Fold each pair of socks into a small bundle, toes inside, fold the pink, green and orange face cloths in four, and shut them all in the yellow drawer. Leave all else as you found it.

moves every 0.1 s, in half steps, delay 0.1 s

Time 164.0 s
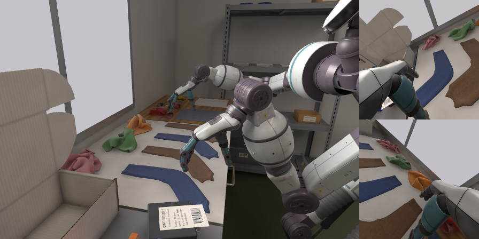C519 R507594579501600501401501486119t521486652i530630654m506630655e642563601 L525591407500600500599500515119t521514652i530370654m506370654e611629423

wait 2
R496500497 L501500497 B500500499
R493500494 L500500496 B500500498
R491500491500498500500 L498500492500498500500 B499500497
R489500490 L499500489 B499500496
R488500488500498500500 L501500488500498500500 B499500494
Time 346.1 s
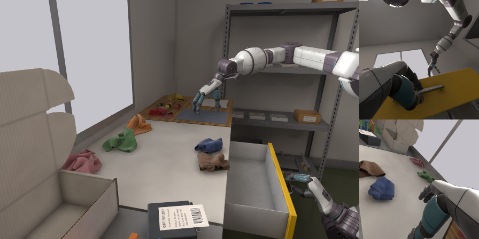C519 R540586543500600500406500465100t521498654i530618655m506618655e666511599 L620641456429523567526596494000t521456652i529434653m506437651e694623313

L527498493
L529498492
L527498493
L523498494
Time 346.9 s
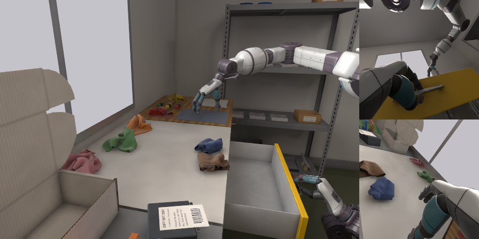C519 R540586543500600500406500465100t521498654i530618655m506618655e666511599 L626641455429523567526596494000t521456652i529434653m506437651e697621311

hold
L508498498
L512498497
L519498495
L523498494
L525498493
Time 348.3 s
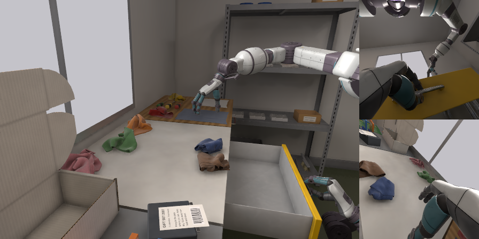C519 R540586543500600500406500465100t521498654i530618655m506618655e666511599 L636641452429523567526596494001t521456652i530433653m506437651e701618309

Lt502484495i500510496
Lt501494499i500504499
Lt500501500i500499500
Lm500499500
Lt500500499i500499500m500498500
Li500499500
Lt500501499i500497500m500496500
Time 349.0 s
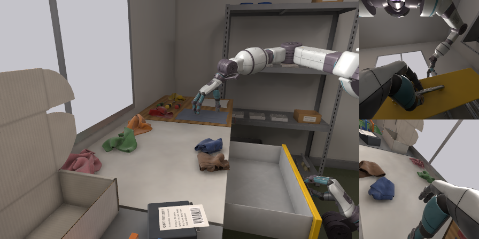C519 R540586543500600500406500465100t521498654i530618655m506618655e666511599 L636641452429523567526596494005t521459652i530431653m506435651e702618309

Lt500504500i500493500m500491501
Lt500505501i500493501m500490503
Lt501504501i500494501m500492503
Li500495501m500494502
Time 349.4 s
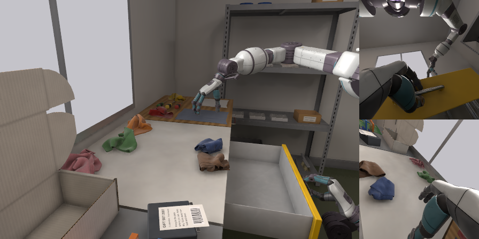C519 R540586543500600500406500465100t521498654i530618655m506618655e666511599 L636641452430523567526596494018t521463653i530424654m506425653e702618308

Lt500505501i500493501m500493501
Lt500507500i500491500m500491500
Lt500505500m500493500
hold
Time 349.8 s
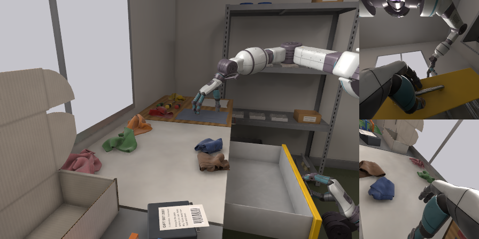C519 R540586543500600500406500465100t521498654i530618655m506618655e666511599 L636641452430523567526596494034t521469653i530415654m506416654e702618308

Lt500501500
Lt500501500i500499500m500498501
Lt500501500m500497501
L502500499t500501500
L507500496m500496501
L516500491
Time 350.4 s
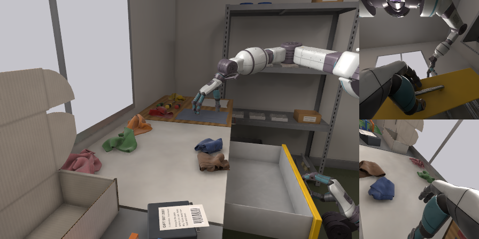C519 R540586543500600500406500465100t521498654i530618655m506618655e666511599 L636641452429523567526596494037t521471653i530413654m506412655e702618308

L525496485m499500500
L529492478t500501500m500501499
L522488473
L512486468t500502500i500498500m500499500
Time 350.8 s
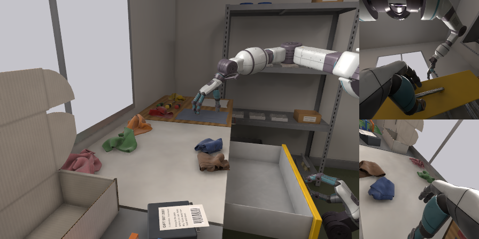C519 R540586543500600500406500465100t521498654i530618655m506618655e666511599 L641639448430523567526596493038t521471653i530413654m506412654e703614304

L499478457500504500500t500504500i500496500m500497500
L489468443498510501500t500502500i500498500m500498500e464444435
L477454423498518501500t500505500i500496500m500496500e436420414
L474444410499522502500t500502500i500498500m500498500e415396398
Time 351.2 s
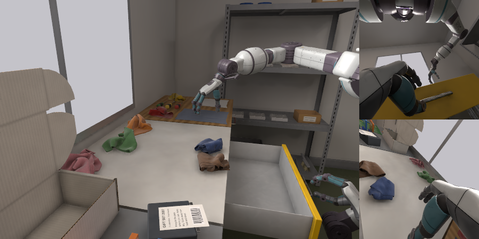C519 R540585543500600500406500465100t521498654i530618655m506618655e666511599 L640633437434524571525596491044t521474653i530410654m506409654e696603292

L472440404499522502500t500505500i500495500m500496500
L473442406499520502500t501501500i500499500m500499500
L472446410499516502500t501504500i500496500m500496500
L471452415501512504500t500502500i500499500m500499500
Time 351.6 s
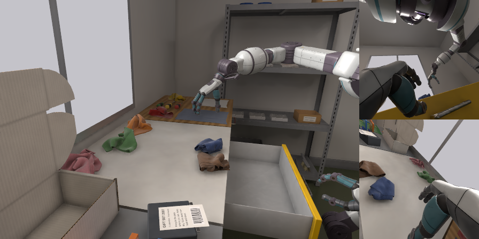C519 R540586543500600500406500465100t521498654i530618655m506618655e666511599 L635621419445525580523596485052t521478653i530406654m506406654e676578274

L468456418503508503500t500505500i500496500m500496500
L464458419503508503500t500501500i500499500m500499500
L459458418503506505500t500504500i500496500m500496500
L458460420504506507500t500501500i500499500m500499500
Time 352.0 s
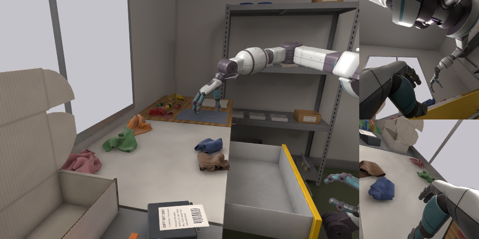C519 R540585543500600500406500465100t521498654i530618655m506618655e666511599 L628612403451523584520597485058t521481653i530403654m506403654e660554267

L465470437t500504500i500496500m500496500
L474480455501500504500t500507500i500493500m500493500
L486490477t500510500i500490500m500490500
L495496491t500511500i500489500m500489500
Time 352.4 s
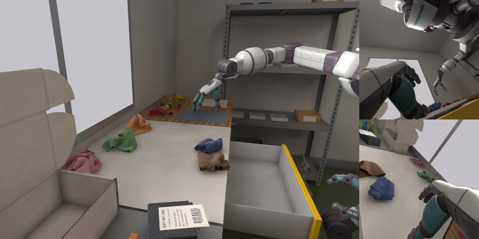C519 R540586543500600500406500465100t521498654i530618655m506618655e666511599 L623607393452521585517597485077t521490653i530393655m506393654e651541266

L500500500502498501500t500509500i500492500m500492500
hold
hold
L481496499501494502500i500499500m500499500
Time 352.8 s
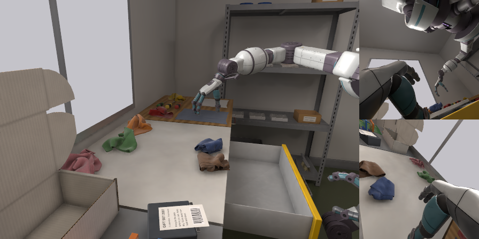C519 R540586543500600500406500465100t521498654i530618655m506618655e666511599 L623607393451520585517598486090t521497653i530387655m506387654e652542266

L462490498501486502500
L439484496503478503500t500503500i500497500m500497500
L424480495503472503500t500501500i500499500m500499500
L415478494503470503500t500504500i500496500m500496500
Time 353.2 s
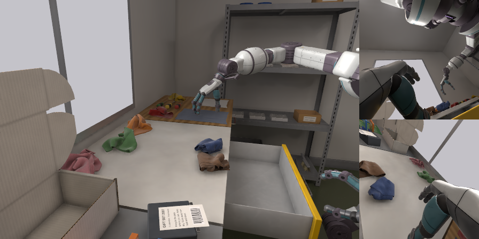C519 R540586543500600500406500465100t521498654i530618655m506618655e666511599 L612605392440518578516598490094t521499653i530385655m506385654e652544266

L415478492502468501500t500501500i500499500m500499500
L414480490502468501500t500504500i500496500m500495500
L416480489504466499500t500501500i500499500m500498500
L416478487504466499500t501503500i500497500m500497500
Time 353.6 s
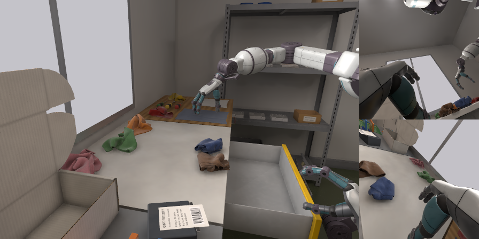C519 R540586543500600500406500465100t521498654i530618655m506618655e666511599 L594600390425516564517598495101t521503653i530382655m505381655e653548266

L416478487503466497500t501501500
L413478486503466497500t500502500i500498500m500498500
L415480483505466495500
L415482483505466495500i500499500
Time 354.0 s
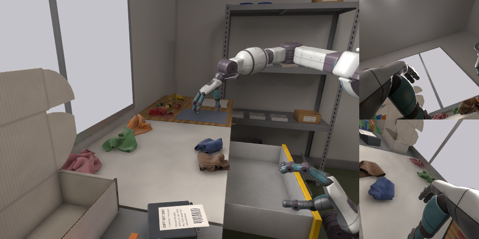C519 R540586543500600500406500465100t521498654i530618655m506618655e666511599 L574596386412517545520598504105t521505653i530380655m505380655e655556268

L415484485504466493500t500501500i500499500m500499500
L415484485504466491500i500499500m500498500
L415486485505466486500
L416486489504468484500t500501500i500499500
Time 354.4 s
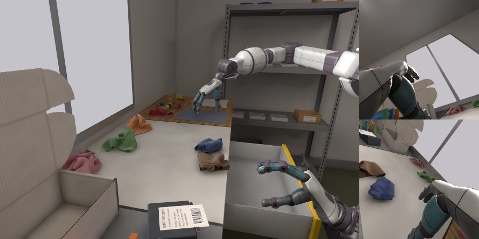C519 R540585543500600500406500465100t521498654i530618655m506618655e666511599 L556593382406522524526596512107t521506653i530378655m505378655e657569271

L418490497506468482500
L421492505505470480500t500501500i500498500m500499500e486594547
L423496512505472478500i500499500e474594557
L426496518503478474500t500501500i500499500m500498500e462582560
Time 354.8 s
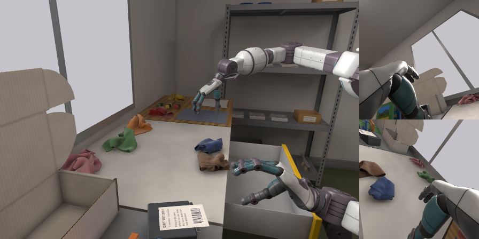C519 R540586543500600500406500465100t521498654i530618655m506618655e666511599 L542592382406533509534592520110t521507653i530376655m505377655e654586280

L429498521505480472500e454574560
L433498528504486470500t500502500i500499500m500498500e444564562
L438500539504490468500t500501500m500499500e433556566
L448500553503494464500t500501500i500498500m500499500e426552571
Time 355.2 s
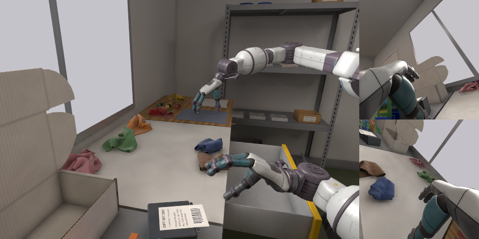C519 R540585543500600500406500465100t521498654i530618655m506618655e666511599 L529593387414551500549583527113t521509653i530375655m505375655e644600293

L455498564501498465500i500499500e421544577
L464494574499502465500t500502500i500499500m500498500e417534578
L472492580497508466500t500501500m500499500e416524574
L485490583498512468500t501501500i500499500m500498500e421514569
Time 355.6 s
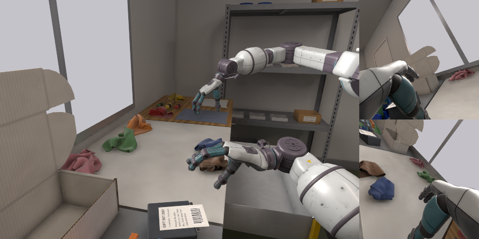C519 R540586543500600500406500465100t521498654i530618655m506618655e666511599 L522593401429570500568569526117t521511653i530374654m505374655e628607308

L494490585496516468500e426508565
L504484584496518470500t500501500i500499500e430502562
L510482584495520472500e431496560
L514478583493524475500t500501500m500499500
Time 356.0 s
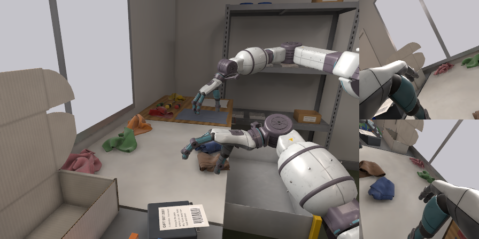C519 R540586543500600500406500465100t521498654i530618655m506618655e666511599 L522591418445583505583554516119t521512652i530373654m505373655e613608321

L515476581491526475500t500501500i500499500m500498500
L523472579490530478500
L530470575490532480500t500502500i500498500e443478544
L539468570489532482500e446474539
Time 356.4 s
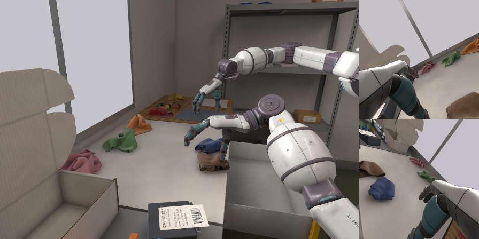C519 R540586543500600500406500465100t521498654i530618655m506618655e666511599 L527587434459591508591541495119t521513652i530371654m505371655e602605332

L543468567489532482500e448474545
L537476562492524484500m501499500e456482553
L525488555493512483500e460490560
L513510548496500478500m500499500e468498566
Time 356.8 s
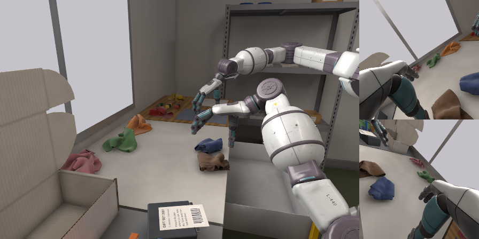C519 R540585543500600500406500465100t521498654i530618655m506618655e666511599 L535582446471595507593530478119t521514652i530372654m506370655e592602342

L506528546497494474500
L501546541496488470500
L499556535494484469500
L497556526495482472500
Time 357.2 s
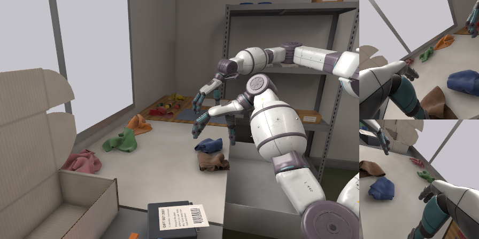C519 R540586543500600500406500465100t521498654i530618655m506618655e666511599 L537591454490599503598510484119t521514652i530372654m506370655e589604356

L496546518494486479500
L498526507497492488500
hold
hold
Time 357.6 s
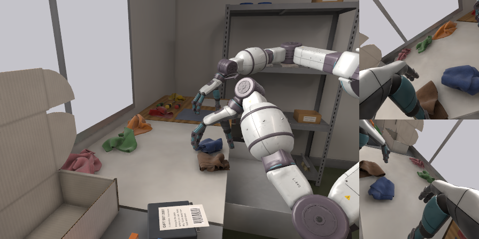C519 R540586543500600500406500465100t521498654i530618655m506618655e666511599 L537597456500600500600500491119t521514652i530372654m506370655e589605362

hold
hold
L500510500
L499522498
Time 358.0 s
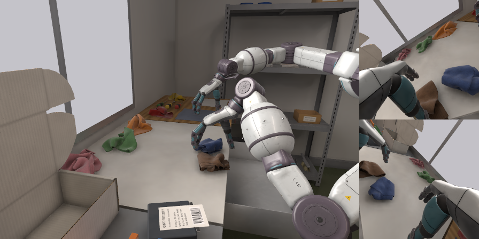C519 R540586543500600500406500465100t521498654i530618655m506618655e666511599 L537597457500600500600500491119t521514652i530372654m506370655e589606362

L499536496501498502500
L499540496
L499542496501498502500
L499538498501498502500e514510484
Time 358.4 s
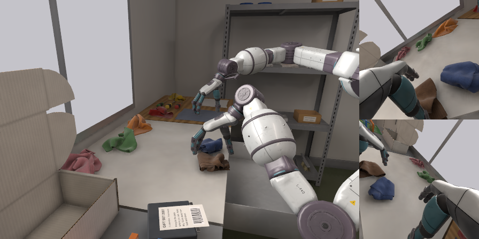C519 R540586543500600500406500465100t521498654i530618655m506618655e666511599 L536605456499600500600501492119t521514652i530372654m506370655e593609359

L499532498
L500530500
L500528500
L500524500
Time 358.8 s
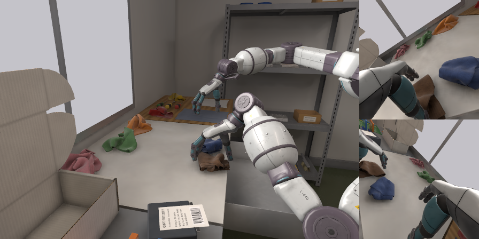C519 R540586543500600500406500465100t521498654i530618655m506618655e666511599 L536611456498600500600502492119t521514652i530372654m506370655e595611357

L499520498
L500518500
L500514500
L500508500
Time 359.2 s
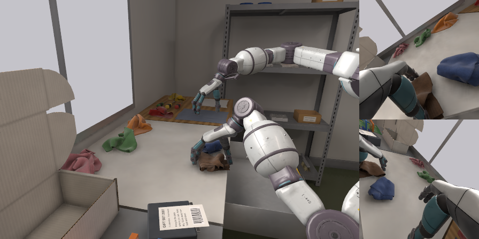C519 R540586543500600500406500465100t521498654i530618655m506618655e666511599 L536615456498600501600502492119t521514652i530372654m506370655e597612356

hold
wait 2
Lt500497501i499501500m500503500
Lt500493502i499504501
L498500501t500486503i499508502m500505500
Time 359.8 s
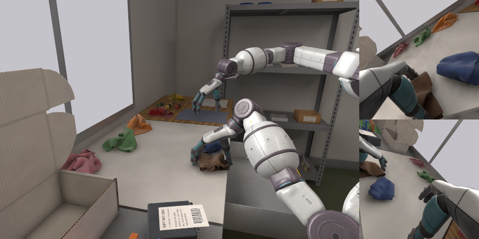C519 R540586543500600500406500465100t521498654i530618655m506618655e666511599 L536615456498600501600502492119t521513652i530375655m506371655e597612356

Lt500482504i500509502m500507501
Lt500483503i500508501m500507501
Lt500489502i500504500m500505500
Lt501485501i500505499m500505499
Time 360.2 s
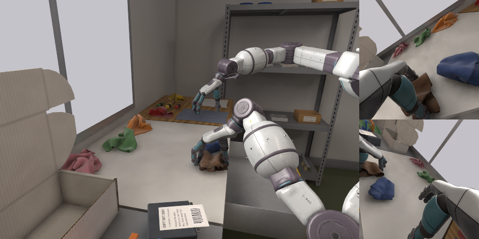C519 R540585543500600500406500465100t521498654i530618655m506618655e666511599 L536615456499600501600501492087t521494656i529392659m506380655e597612356

Lt501485501i500504499m500505500
L498504501t501487500i500505498m500504500
Lt501490499i500504499m500505500
Lt500493498i500504499m500504500
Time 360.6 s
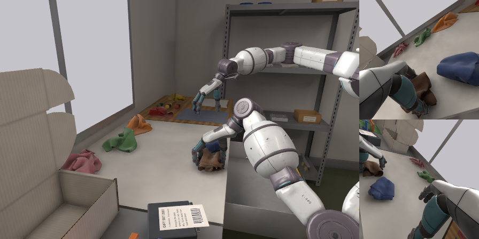C519 R540585543500600500406500465100t521498654i530618655m506618655e666511599 L536615456499600501600501492069t522480657i529397657m506384655e597612356

L498502499t500494498i500504499m500505500
Lt500494497i500505498m500506499
Lt501477493i500524495m500526498
Lt501483494i500520496m500521498
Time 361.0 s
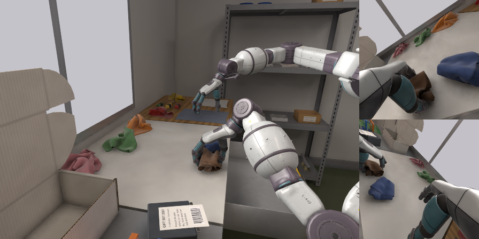C519 R540586543500600500406500465100t521498654i530618655m506618655e666511599 L536615456499600500600502492053t522471654i529404655m506392654e597612356

Lt500497498i501507498m500511499
L498500501t499521503i501484502m500490501
Lt499531503i501475502m500482501
Lt499527502i500478501m500485501
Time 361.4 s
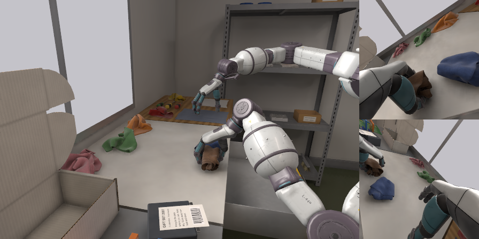C519 R540586543500600500406500465100t521498654i530618655m506618655e666511599 L535615456498600500600502492057t522478653i530403655m506399654e597612356

Lt500515500i500489500
hold
hold
Lt500497500i500501500m500502500
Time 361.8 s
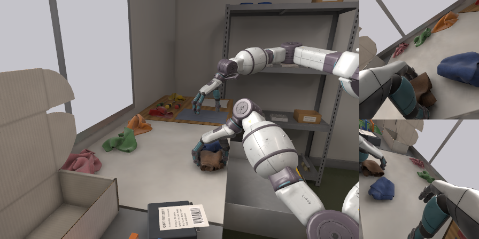C519 R540586543500600500406500465100t521498654i530618655m506618655e666511599 L535615456498600501600502492081t522493653i530392655m506391655e597612356

Lt500496500m500501500
Lt500489500i500506500m500503500
Lt500483499i500510500m500505499
Lt501479498i500514499m500508499
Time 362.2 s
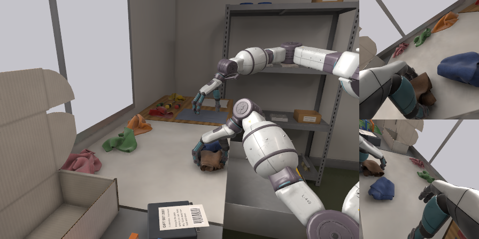C519 R540586543500600500406500465100t521498654i530618655m506618655e666511599 L535615456498600501600502492065t522482653i530398655m506395654e597612356

L498500501t501482498i500513499m500510499
Lt500491499m500509500
Lt499498500m500507500
Lt499501500i500502500m500505500
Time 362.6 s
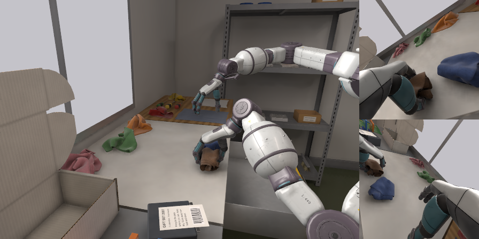C519 R540586543500600500406500465100t521498654i530618655m506618655e666511599 L535615456498600501600502492038t522467652i530410654m506406654e597612356

Lt500504501i500499500m500502500
L498500501t500509501i500496500m500498500
Lt499512501i500494501m500496501
Li500495501
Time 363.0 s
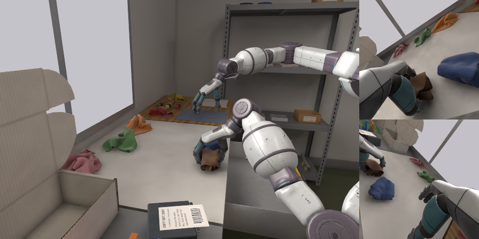C519 R540586543500600500406500465100t521498654i530618655m506618655e666511599 L535615456498600501600502492049t522475653i530407654m506405654e596612356

hold
Lt500502500i500499500
hold
Lt500497500i500503500m500502500
Lt500496500m500501500
Lt501490499i500506499m500503499
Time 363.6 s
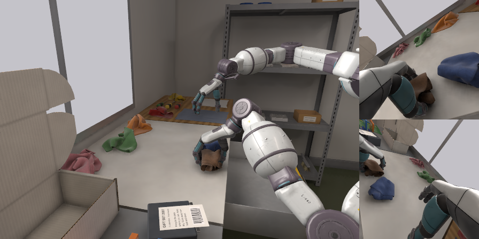C519 R540586543500600500406500465100t521498654i530618655m506618655e666511599 L535615456498600501600502492053t521479653i530405655m506405655e596612356

Lt501484498i500510498m500506499
Lt501488498i500508499
Lt500495500i500504500
Lt500501500m500503500
